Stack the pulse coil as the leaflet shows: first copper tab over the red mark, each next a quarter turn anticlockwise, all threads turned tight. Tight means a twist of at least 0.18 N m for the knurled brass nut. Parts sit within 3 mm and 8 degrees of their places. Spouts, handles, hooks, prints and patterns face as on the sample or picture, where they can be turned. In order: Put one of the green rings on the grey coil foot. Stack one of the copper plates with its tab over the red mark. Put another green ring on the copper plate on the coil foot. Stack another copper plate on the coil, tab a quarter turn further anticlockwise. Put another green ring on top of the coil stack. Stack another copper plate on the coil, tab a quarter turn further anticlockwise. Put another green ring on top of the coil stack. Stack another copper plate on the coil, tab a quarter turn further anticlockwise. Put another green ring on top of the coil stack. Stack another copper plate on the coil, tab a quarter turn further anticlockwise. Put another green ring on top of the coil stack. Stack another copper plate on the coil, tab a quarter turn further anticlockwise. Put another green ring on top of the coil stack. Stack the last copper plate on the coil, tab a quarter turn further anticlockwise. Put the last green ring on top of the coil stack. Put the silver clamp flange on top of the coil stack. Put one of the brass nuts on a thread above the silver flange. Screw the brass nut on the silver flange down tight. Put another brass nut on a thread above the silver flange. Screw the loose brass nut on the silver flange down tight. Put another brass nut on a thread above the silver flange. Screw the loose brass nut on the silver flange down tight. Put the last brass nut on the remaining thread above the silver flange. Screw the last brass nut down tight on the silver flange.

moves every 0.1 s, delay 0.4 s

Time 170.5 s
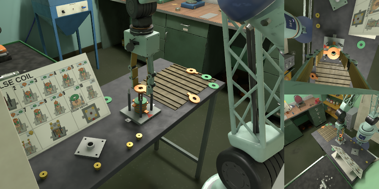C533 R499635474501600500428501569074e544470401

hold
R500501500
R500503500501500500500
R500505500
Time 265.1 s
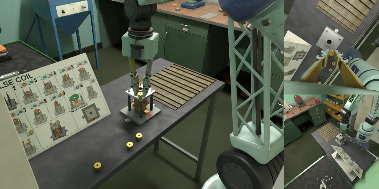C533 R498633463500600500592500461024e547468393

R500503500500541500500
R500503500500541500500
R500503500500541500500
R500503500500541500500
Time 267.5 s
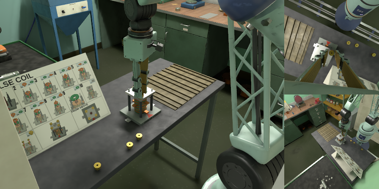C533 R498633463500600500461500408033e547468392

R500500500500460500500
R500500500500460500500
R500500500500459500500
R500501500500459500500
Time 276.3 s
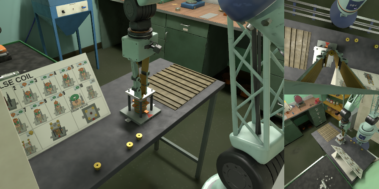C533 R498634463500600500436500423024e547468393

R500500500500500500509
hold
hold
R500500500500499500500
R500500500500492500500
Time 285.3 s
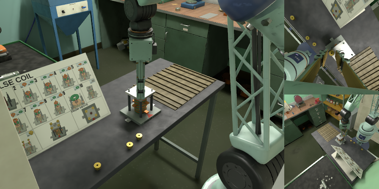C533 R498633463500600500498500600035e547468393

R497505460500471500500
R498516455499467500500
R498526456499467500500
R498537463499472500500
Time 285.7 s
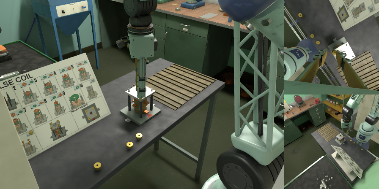C533 R497628457500600500483500598042e550466387

R499544472498480501500
R500545484498488501500
R500540492498494501500
R500530497
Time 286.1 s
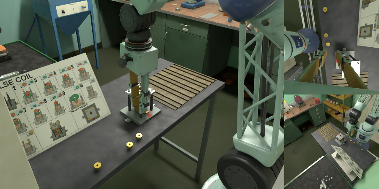C533 R496636439501600502440499580042e551465379

R500520500
R501511500
R500505500
hold
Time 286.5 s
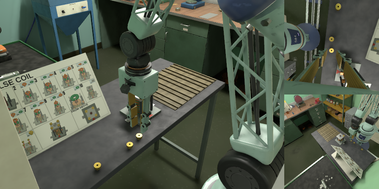C533 R496654432501600500427500569042e540468388

hold
hold
R500503500
R500506500
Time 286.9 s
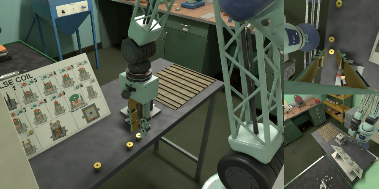C533 R496659432500600500428500569042e536470393

R500510501
R500512500
R500512500
R500508500
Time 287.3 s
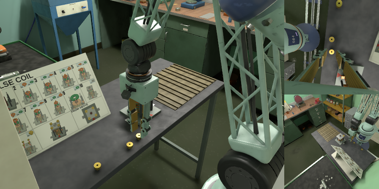C533 R496659432500600500428500569042e535470393

hold
hold
hold
R500500500500500500472
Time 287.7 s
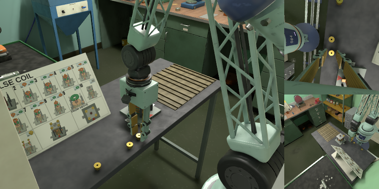C533 R496664432500600500428500569042e531472397

hold
hold
hold
hold
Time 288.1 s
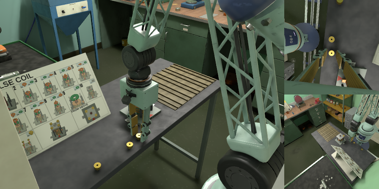C533 R496664432500600500428500569042e531472398

hold
hold
hold
R500498500
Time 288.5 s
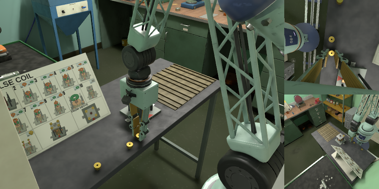C533 R496664432500600500428500569024e531472398

R500495500
R500488500
R499480502500498500500
R498471507500495500500
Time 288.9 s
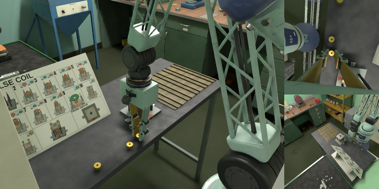C533 R496664432500600500428500569023e531472398

R496465513500491499500
R495461520500485499500
R493460528500479500500
R491461534500475500500
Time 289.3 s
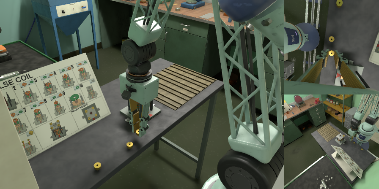C533 R496658433500600500426500567023e535470394

R490463538500472499500
R489469540501470499500
R489477541501470500500
R489485541501470500500
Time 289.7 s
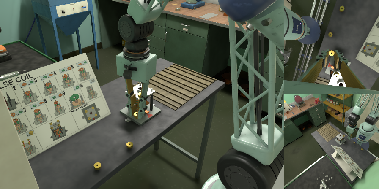C533 R493641442499600500412500547023e545467386

R490492540501471500500
R491498535502474500500
R493501529502478500500
R495503521502484500500
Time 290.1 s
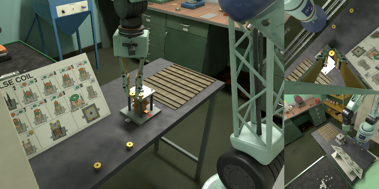C533 R489629459500600499400500505023e546467389

R496505515502490501500
R497505508501494501500
R499503503
R500502500
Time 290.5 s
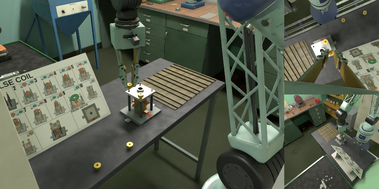C533 R485627473501600499405500469023e541470398

hold
R500501500
hold
hold
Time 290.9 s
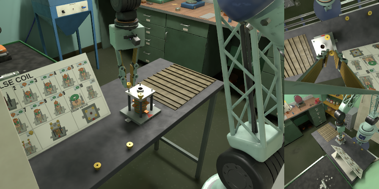C533 R484629476500600499408500462023e539471401

hold
R500501500
R500503500
R500505500
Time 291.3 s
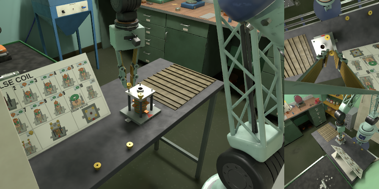C533 R485629476500600500408500462023e539471401

R500505500
R500506500
R500506500
R500506500
R500505500
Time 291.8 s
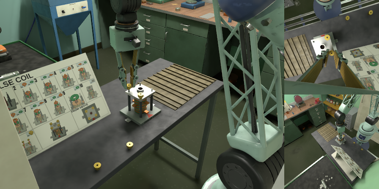C533 R485631476500600500408500462023e539472402

hold
R500502500500500500500
hold
hold
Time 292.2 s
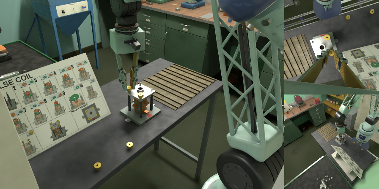C533 R485633476500600500408500462023e538472403

R500503500500508500500
R500503500500517500500
R500504500500528500500
R500504500500536500500
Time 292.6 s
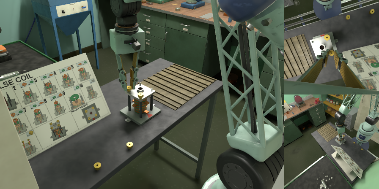C533 R485633476500600500408500462023e538472403

R500504500500540500500
R500503500500542500500
R500503500500542500500
R500503500500541500500
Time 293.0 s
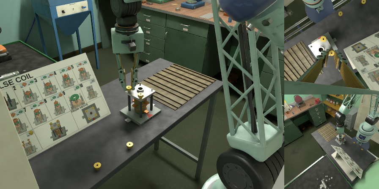C533 R485633476500600500400500492023e538472403

R500503500500541500500
R500503500500541500500
R500503500500541500500
R499503500500541500500
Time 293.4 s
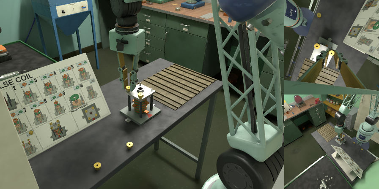C533 R485633476500600500414500551023e538472403

R499503500500542500500
R499503500500541500500
R500503500500541500500
R500503500500541500500
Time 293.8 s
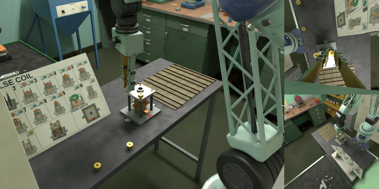C533 R485633475500600500458500591023e538472403

R499503501500542500500
R499503501500542500500
R499503501500541500500
R500503501500541500500
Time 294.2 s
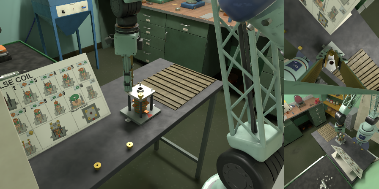C533 R485633475500600500518500598023e538472403

R500503501500541500500
R500503501500541500500
R500503501500542500500
R500503501500542500500
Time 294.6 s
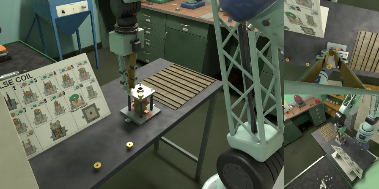C533 R485633475500600500571500570023e538472403

R500503501500541500500
R500503501500541500500
R500503501500541500500
R500503501500541500500
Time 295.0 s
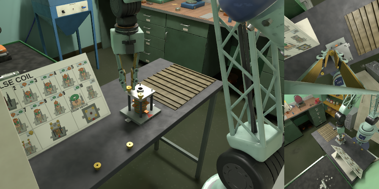C533 R485633475500600500599500516023e538472403

R500503501500541500500
R500503501500542500500
R501503501501542500500
R501503501501541500500
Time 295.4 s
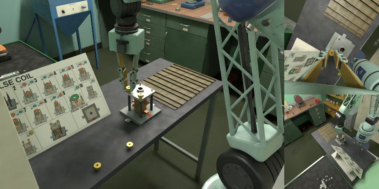C533 R485634475500600500590500457023e538472403

R501503501500541500500
R501503501500541500500
R501503500500541500500
R501503500500542500500
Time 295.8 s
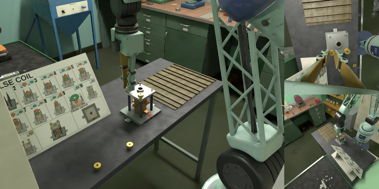C533 R484634475500600500548500412023e538472403

R501503500500542500500
R501502500500540500500
R501501500500532500500
R501500500500522500500
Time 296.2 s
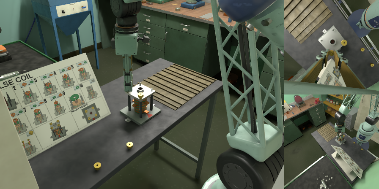C533 R484634475500600500489500401023e538472403

R501500500500511500500
R501500500500504500500
hold
hold
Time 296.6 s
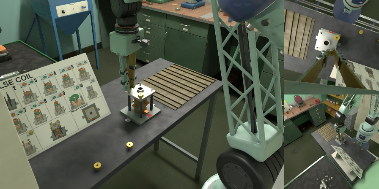C533 R484634475500600500441500419023e538472403

R500500500500500500510
hold
hold
hold
R500499500500496500500
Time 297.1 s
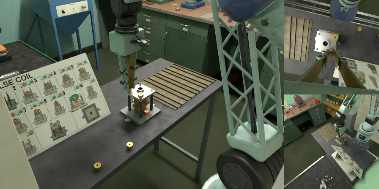C533 R484634476500600500436500423023e538472403

R500498500500489500500
R500498500500478500500
R500499500500467500500
R500500500500460500500
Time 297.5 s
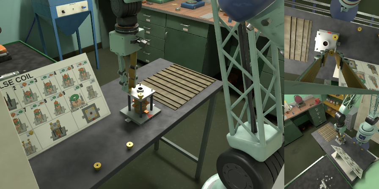C533 R485634476500600500437500423034e538472403

R500500500500458500500
R500500500500459500500
R500500500500459500500
R501500500500458500500
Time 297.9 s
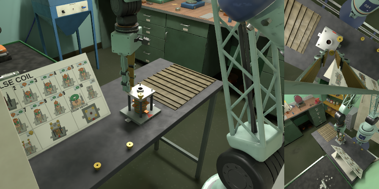C533 R484633476500600500470500405034e538472403

R500500500500458500500
R500500500500459500500
R500500500500459500500
R500500500500459500500
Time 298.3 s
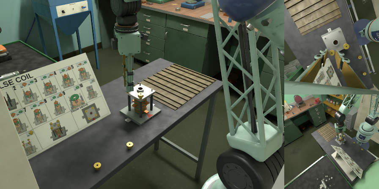C533 R484633476500600500532500405034e538472403

R500500500500458500500
R500500500500458500500
R500500500500459500500
R500500500500459500500
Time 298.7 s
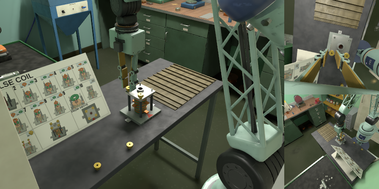C533 R485633476500600500581500442034e538472403

R500500500500459500500
R500500500500459500500
R500500500500458500500
R500500500500458500500
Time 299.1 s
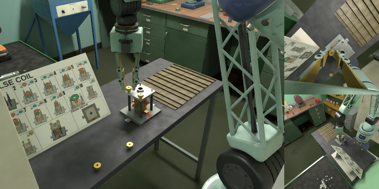C533 R485633476500600500600500500034e538472403

R500500500500459500500
R500500500500459500500
R500500500500459500500
R500500500500459500500
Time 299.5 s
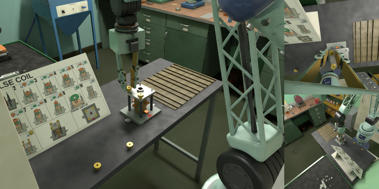C533 R485633476500600500581500559034e538472403

R500500500500458500500
R500500500500458500500
R500500500500459500500
R500500500500459500500
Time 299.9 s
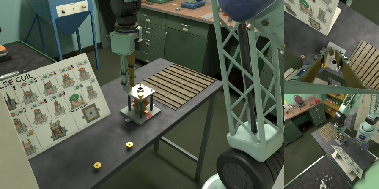C533 R485633476500600500531500595034e538472403

R500500500500459500500
R500500500500459500500
R500500500500458500500
R500500500500463500500
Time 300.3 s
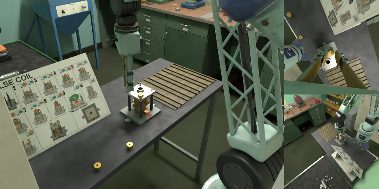C533 R485633476500600500470500595034e538472403

R500500500500473500500
R500500500500484500500
hold
R500500500500499500500
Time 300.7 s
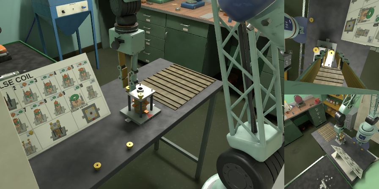C533 R484633476500600500420500560034e538472403

hold
hold
R501500500500500500487
hold
